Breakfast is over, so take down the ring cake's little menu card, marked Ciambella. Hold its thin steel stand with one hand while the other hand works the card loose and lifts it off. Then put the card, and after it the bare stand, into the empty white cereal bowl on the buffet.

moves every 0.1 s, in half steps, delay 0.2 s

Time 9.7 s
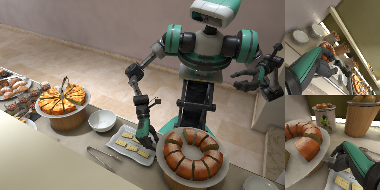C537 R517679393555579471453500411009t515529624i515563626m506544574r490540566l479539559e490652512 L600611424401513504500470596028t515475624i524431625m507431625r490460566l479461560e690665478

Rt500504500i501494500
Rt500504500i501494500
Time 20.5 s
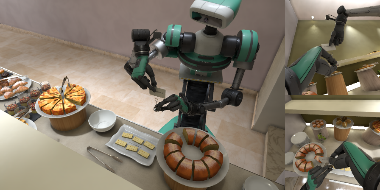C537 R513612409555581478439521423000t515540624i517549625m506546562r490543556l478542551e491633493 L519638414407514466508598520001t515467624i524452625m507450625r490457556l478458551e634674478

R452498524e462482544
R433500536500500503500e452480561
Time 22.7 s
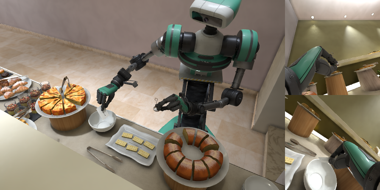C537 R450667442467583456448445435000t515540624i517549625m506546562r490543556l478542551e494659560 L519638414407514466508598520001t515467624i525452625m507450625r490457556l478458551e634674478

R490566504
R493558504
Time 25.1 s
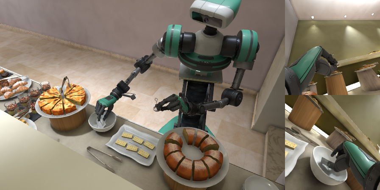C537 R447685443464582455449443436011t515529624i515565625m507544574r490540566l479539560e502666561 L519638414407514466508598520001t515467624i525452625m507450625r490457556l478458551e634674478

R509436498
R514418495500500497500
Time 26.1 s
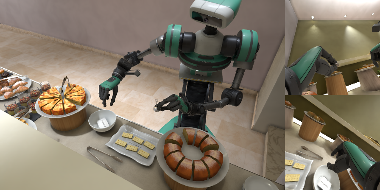C537 R461651436487591460443460428017t515525624i515569625m507544575r490540566l479539560e484650553 L519639414407514466508598520001t516467624i523451625m507450624r490457556l478458551e634674478

R552438465511486464500
R550436466511488464500
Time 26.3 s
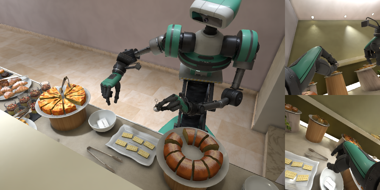C537 R467645432500593464443470424017t515525624i515569625m507544575r490540566l479539560e479643548 L519639414407514466508598520001t516467624i523451625m507450624r490457556l478458551e634674478

R550438466511488464500
R550438463509488465500
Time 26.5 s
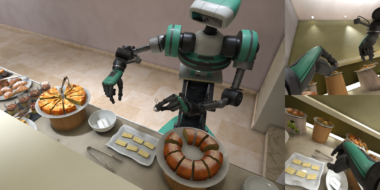C537 R472639429513594468443481420017t515525624i515569625m507544575r490540566l479539560e475635543 L519638414407514466508598520001t516467624i523451625m507450624r490457556l478458551e634674478

R553438461509486465500
R555436462511486467500
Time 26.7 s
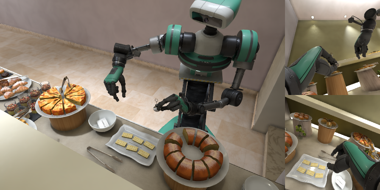C537 R478633426526593473444491417017t515525624i515569625m507544575r490540566l479539560e474631537 L519638414407514466508598520001t516467624i523451625m507450624r490457556l478458551e634674478

R558436462511486467500
R560438463511488467500
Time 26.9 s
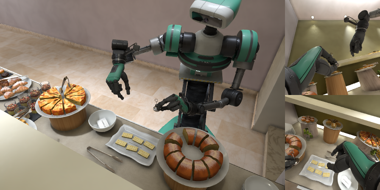C537 R484627422538590477448501415017t515525624i515569625m507544575r490540566l479539560e475631527 L519639414407514466508598520001t516466624i523451625m507450624r490457556l478458551e634674478

R565444461511488467500
R570466467509492476500
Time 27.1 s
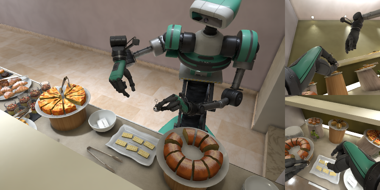C537 R490620418549585483452510413017t515525624i515569625m507544575r490540566l479539560e477631517 L519639414407514466508598520001t516466624i523451625m507450624r490457556l478458551e634674478

R569490476504496486500
R555508486502498493500
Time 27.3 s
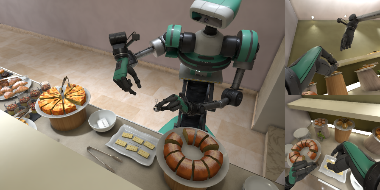C537 R497615414559580488458518411017t515525624i515569625m507544575r490540566l479539560e480629508 L519638414407514466508598520001t516466624i523451625m507450624r490457556l478458551e634674478

R536508492
R517506498500500500500
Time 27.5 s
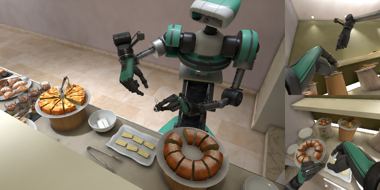C537 R504614412562578490459521411017t515525624i515569625m507544575r490540566l479539560e482628503 L519639414407514466508598520001t516466624i523451625m507450624r490457556l478458551e634674478

hold
hold
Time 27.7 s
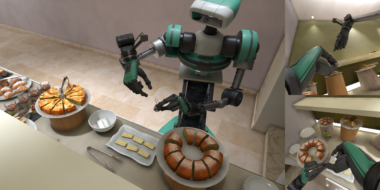C537 R507615412562577490460522411017t515525624i515569625m507544575r490540566l479539560e483629502 L519638414407514466508598520001t516466624i523451625m507450624r490457556l478458551e634674478

hold
R504506499
R511512498
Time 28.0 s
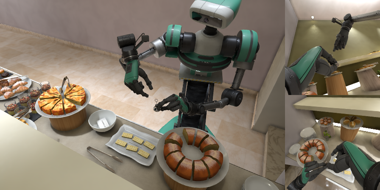C537 R507616412562578490459521411017t515525624i515569625m507544575r490540566l479539560e483630502 L519638414407514466508598520001t516466624i523451625m507450624r490457556l478458551e634674478

R520524496
R526530496 Lt502483495i499505498
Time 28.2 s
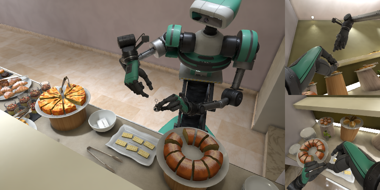C537 R507616412562578490459521411017t515525624i515569625m507544575r490540566l479539560e483630502 L519638414407514466508598520001t516466624i523451625m507450624r490457556l478458551e634674478

R526536496
R524530497
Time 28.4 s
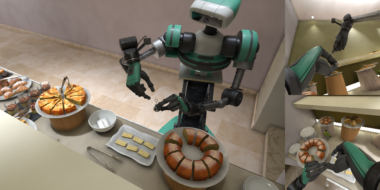C537 R510619411562578490459521411017t515525624i515569625m507544575r490540566l479539560e483631502 L519638414407514466508598520001t516466624i523451625m507450624r490457556l478458551e634674478

R521524497
R514516498
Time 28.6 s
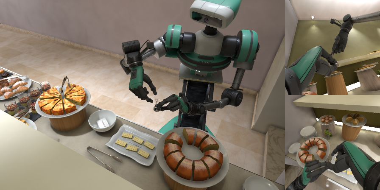C537 R512623411562578490459521411017t515525624i515569625m507544575r490540566l479539560e484633503 L519638414407514466508598520001t515467624i524451625m507450625r490457556l478458551e634674478

R507510499
R503502500
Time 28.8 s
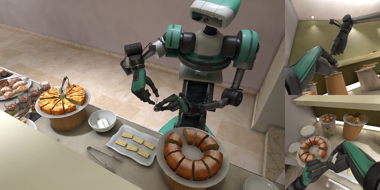C537 R514624411562578490459521411017t515525624i515569625m507544575r490540566l479539560e484635503 L519638414407514466508598520001t515467625i524451625m507450625r490457556l478458551e634674478

hold
Rt500504500i500498500
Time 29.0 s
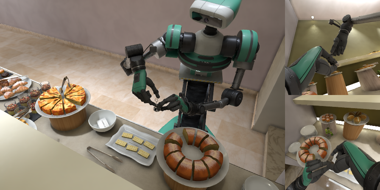C537 R515626410562578490459521411017t515525624i515569625m507544575r490540566l479539560e484636504 L519638414407514466508598520001t515467625i524451625m507450625r490457556l478458551e634674478

Rt500506500i500496500
Ri500496500
Rt500505500i500496500
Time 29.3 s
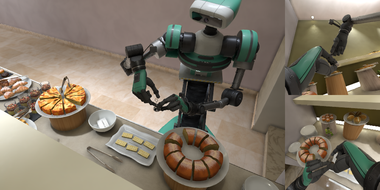C537 R515626410562578490459521411016t515525624i515568625m507544575r490540566l479539560e484636504 L519638414407514466508598520001t515467625i524451625m507450625r490457556l478458551e634674478

Rt499504500i500496500
Rt499504500i500495500
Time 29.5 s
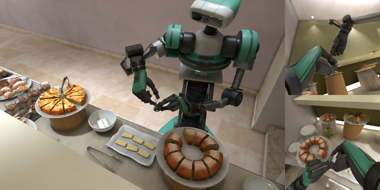C537 R515626410562578490459521411010t515530624i515565625m507544575r490540566l479539560e484636504 L519639414407514466508598520001t515467625i524451625m507450625r490457556l478458551e634674478

Rt500505500i501495500
Rt500505500i500495500
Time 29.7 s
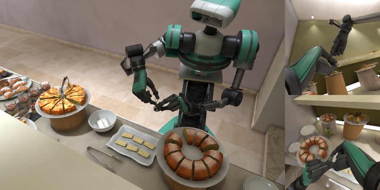C537 R515626410562578490459521411006t515532625i515563625m507544575r490540566l479539560e484636504 L519639414407514466508598520001t515467625i524451625m507450625r490457556l478458551e634674478

Rt500505500i500495500
Rt500505500i501495500
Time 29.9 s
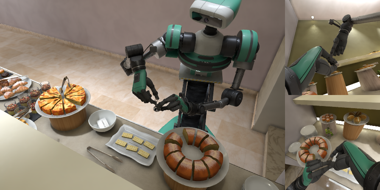C537 R515626410562578490459521411002t515535625i516560625m507544575r490540566l479539560e484636504 L519638414407514466508598520001t515467625i524451625m507450625r490457556l478458551e634674478

Rt500505500i501495500
Rt500502499
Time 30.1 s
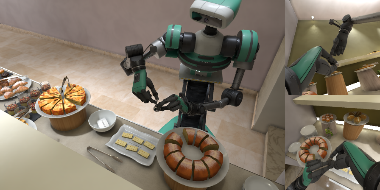C537 R515626410562578490459521411000t515538625i516557626m507544575r490540566l479539560e484636504 L519638414407514466508598520001t515467625i524451625m507450625r490457556l478458551e634674478

Rt501506498i501494498m500500499r500500499l500500499
Rt501511495i501490495m500500497r500500497l500500497
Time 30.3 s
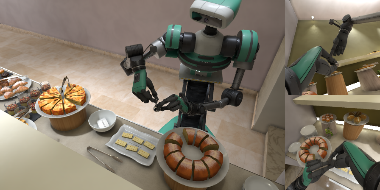C537 R515626410562578490459521411000t515540625i517554626m507544575r490540566l479539560e484636504 L519639414407514466508598520001t515467625i524451625m507450624r490457556l478458551e634674478

Rt501509497i501493497l501500497
Rt501509497i501493498m500500497r500500497
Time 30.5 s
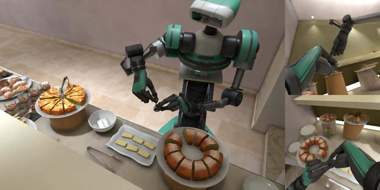C537 R515626410562578490459521411000t515541624i517553626m507544574r490540566l479539559e484636504 L519638414407514466508598520001t515467625i524451625m507450624r490457556l478458551e634674478

Ri501493498m500500497r500500497l501501498
Ri501491497m500500497l500500498
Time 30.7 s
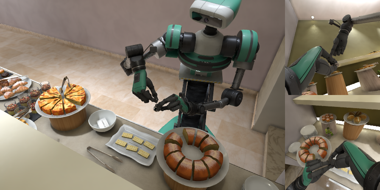C537 R515626410562578490459521411000t515542624i517551625m507544572r490540564l479539557e484636504 L519638414407514466508598520001t515466625i524451625m507450624r490457556l478458551e634674478

Rm500500497r500500497l500500498
Rm500500497l500500498
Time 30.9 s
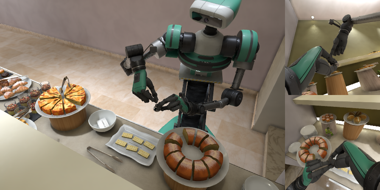C537 R515626410562578490459521411000t515542624i517552625m507544570r490540562l479540556e484636504 L519638414407514466508598520001t515466625i524451625m507450624r490457556l478458551e634674478

Rt500509497i501492497m500500497r500501497l500501498
hold
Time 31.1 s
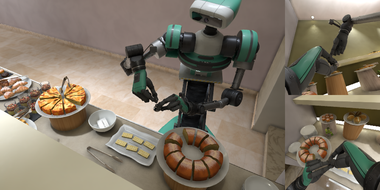C537 R515626410562578490459521411000t515542624i517551625m507544568r490540560l479540555e484636504 L519638414407514466508598520001t515466625i524451625m507450624r490457556l478458551e634674478

Rm500500497r500501498l500501498
hold
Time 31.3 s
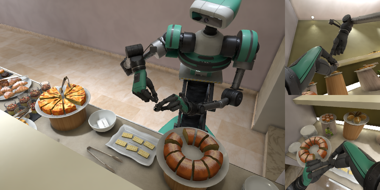C537 R515626410562578490459521411000t515542624i517551625m507544566r490540558l478540553e484636504 L519638414407514466508598520001t515466625i524451625m507450624r490457556l478458551e634674478

hold
Rm500501499r500501499l500501499 Lt501491498i499502500m499503499
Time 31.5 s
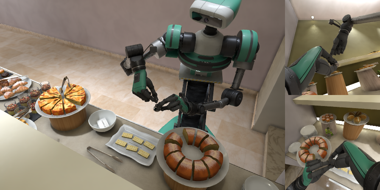C537 R515626410562578490459521411000t515542624i517551625m507544564r490541557l478541552e484636504 L519638414407514466508598520001t515466625i524451625m507450624r490457556l478458551e634674478

Lt500501500i500499500m500501500
Lm500499500
Rr499502499 Lt500502499i500499500m500499499
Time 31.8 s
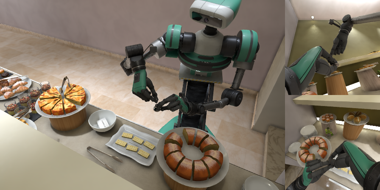C537 R515626410562578490459521411000t515542624i517551625m507544563r490541557l478541551e484636504 L519638414407514466508598520001t515466625i524450626m507450625r490457556l478458551e634674478

Lt500502500i500498501m500498500
Rt501508497i501493497 Lt500502500i500498501m500497500
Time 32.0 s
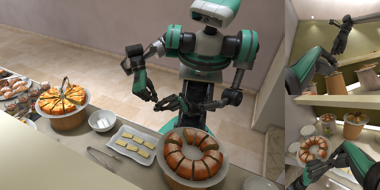C537 R515626410562578490459521411000t515542624i517551625m507545563r490542556l478542551e484636504 L519638414407514466508598520004t515468625i524449626m507449625r490457556l478458551e634674478

R500498500 Lt500507500i500489500m500488500r500502503l500501503
Lt500505500i500488499m500488500r500501503
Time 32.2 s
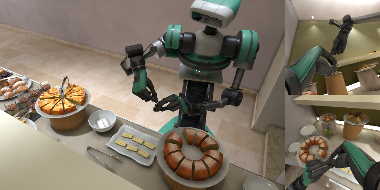C537 R515626410562578490459521411000t514542624i517551625m507545563r490543556l478542551e484636504 L519638414407514466508598520006t515469624i524448626m507448625r490457556l478458551e634674478

Rt502507498 Lt500502500i499490499r500502506l501502506
Lt500498500r500501504l501501503
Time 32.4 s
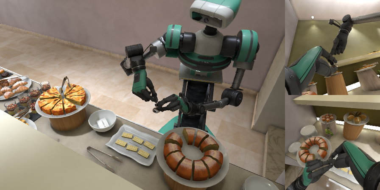C537 R515626410562578490459521411000t514543624i517551625m507545563r490543556l478542551e484636504 L519639414407514466508598520012t515471625i524445627m507444625r490457557l478459551e634674478

Lt500497500i500499500r500500503
Lr500500502l500500502
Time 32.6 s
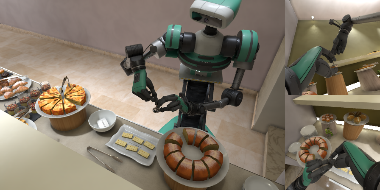C537 R515626410562578490459521411000t514543624i517551625m507545563r490543556l478542551e484636504 L519639414407514466508598520023t515474625i524437626m507436625r490458560l478460554e634674478

R496500498 L504498502r500500502
R486500496 L511498504r500500502
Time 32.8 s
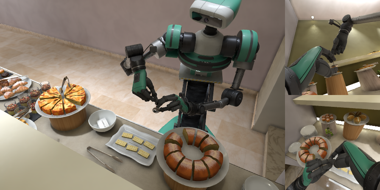C537 R515626410562578490459521411000t514542624i517551625m507545563r490543556l478542551e484636504 L519638414407514466508598520022t515472625i523436626m507436625r490459562l479460556e634674478

R471502491 L524496509r500500502l500500502
R456506486 L536492514r500501501e538508501
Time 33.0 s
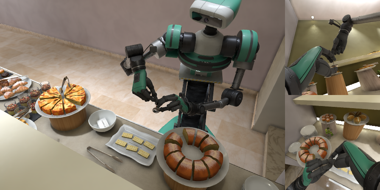C537 R515626410562578490459521411000t514542624i517551625m507545563r490543556l478542551e484636504 L519638414407514466508598520021t515471625i524436626m507435625r490459564l478461558e634674478

R445512490499506501500t503508497i501494498 L541488517r500501501e547508501
R443516502500514503500 L543484518
